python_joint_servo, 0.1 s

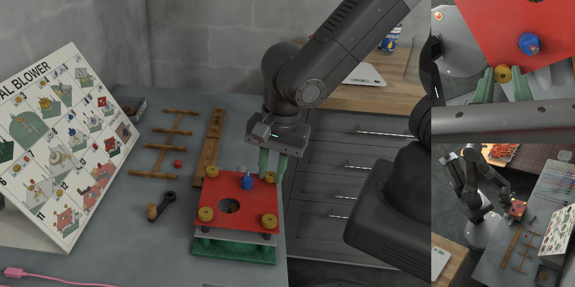R joints -43 25 118 0 37 -55, 331 168 101, 0 0 -100, 99 15 0, 24. Torso joints 472. Base. Camera 145 662 514, 46 -70 -55, -82 -57 3
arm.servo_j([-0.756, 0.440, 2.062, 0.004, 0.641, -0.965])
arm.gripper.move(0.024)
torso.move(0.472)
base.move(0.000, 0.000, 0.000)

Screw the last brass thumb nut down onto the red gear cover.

arm.servo_j([-0.757, 0.441, 2.062, 0.005, 0.639, -0.469])
arm.gripper.move(0.000)
